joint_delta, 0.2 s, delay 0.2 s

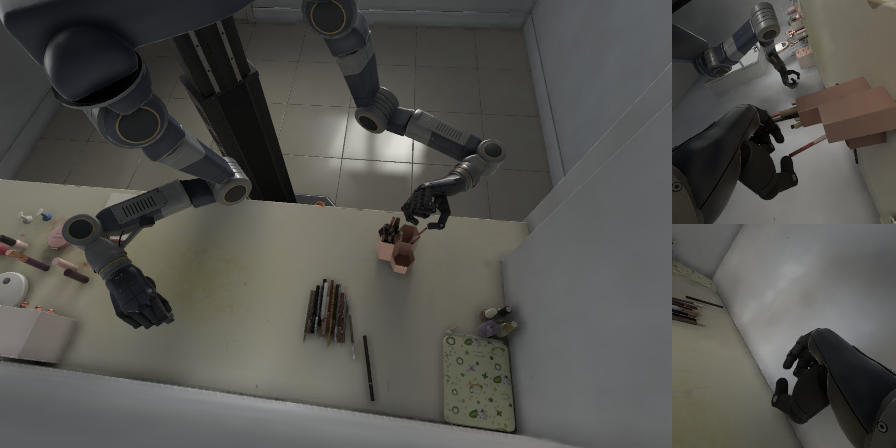R joints 87 -11 6 113 72 -100 -82, 272 -391 127, 53 4 -85, 85 7 53, 5, tips 17 32 107, 18 61 108, 7 43 74, -10 40 66, -21 39 60. L joints 45 23 -28 65 98 -109 -167, 458 153 137, 58 -79 -21, 75 62 -24, 10, tips 17 -29 107, 18 -65 108, 7 -44 74, -10 -40 64, -22 -40 57. Torso joints 594. Camera 631 -180 841, -39 24 -89, 61 79 -5

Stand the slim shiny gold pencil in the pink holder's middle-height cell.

R382488374526377583563501t500500500i499500500m500500500r500500500l500500500 L561438516608535551654501t500500501m500500500r500500501l501500502
